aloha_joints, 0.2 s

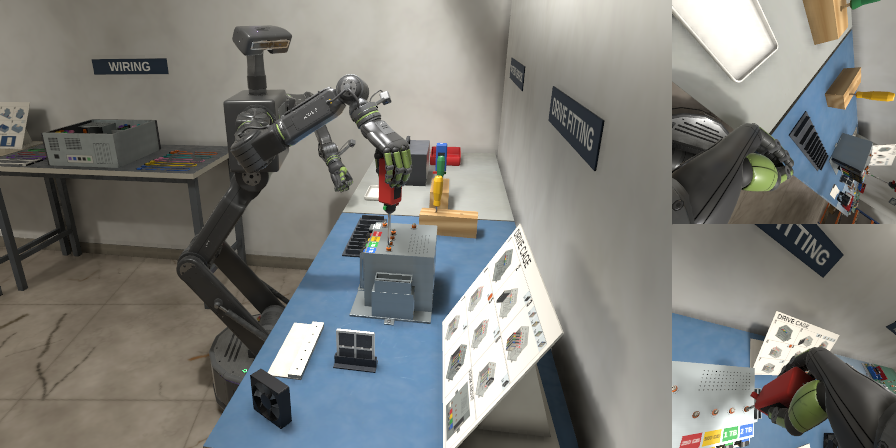R joints 83 82 -51 79 62 -89 29, 444 -629 335, 0 0 -100, 77 -64 0, 36, tips 15 20 124, 22 70 126, 4 70 125, -12 67 122, -28 65 109. L joints 75 74 -123 131 -138 -2 -28, 308 95 111, -1 -100 4, -53 4 85, 0, tips 15 -44 124, 21 -54 126, 4 -51 125, -13 -51 121, -28 -53 109. Torso joints 422. Base. Camera 372 -1775 676, -5 93 -37, 100 4 -3
[1.313, 1.290, -2.146, 2.285, -2.408, -0.039, -0.483, 0.00, 0.015, -0.044, 0.124, 0.021, -0.054, 0.126, 0.004, -0.051, 0.125, -0.013, -0.051, 0.121, -0.028, -0.053, 0.109, 1.444, 1.426, -0.894, 1.382, 1.085, -1.553, 0.514, 0.37, 0.015, 0.020, 0.124, 0.022, 0.070, 0.126, 0.004, 0.070, 0.125, -0.012, 0.067, 0.122, -0.028, 0.065, 0.109, 0.422, 0.000, 0.000, 0.000]

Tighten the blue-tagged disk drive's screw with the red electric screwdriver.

[1.309, 1.289, -2.140, 2.285, -2.407, -0.035, -0.483, 0.00, 0.015, -0.048, 0.123, 0.021, -0.051, 0.125, 0.004, -0.050, 0.125, -0.013, -0.051, 0.121, -0.028, -0.053, 0.109, 1.420, 1.438, -0.902, 1.389, 1.096, -1.528, 0.523, 0.21, 0.018, 0.061, 0.108, 0.020, 0.047, 0.119, 0.005, 0.055, 0.120, -0.012, 0.061, 0.120, -0.028, 0.065, 0.109, 0.422, 0.000, 0.000, 0.000]
